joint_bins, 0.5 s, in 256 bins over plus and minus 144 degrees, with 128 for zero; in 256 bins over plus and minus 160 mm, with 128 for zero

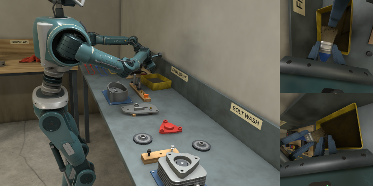R joints 62 -12 -61 50 -140 50 51, 621 186 124, 51 52 -69, 20 -85 -49, 12. L joints 63 48 -63 82 -107 57 -73, 628 263 133, 51 -30 -81, -82 10 -56, 38. Torso joints 456. Base. Camera -41 -1336 606, 33 87 -37, 94 -34 5

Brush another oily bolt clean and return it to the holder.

128 128 128 128 128 128 128 0 129 127 128 127 128 129 128 64 128 128 128 128
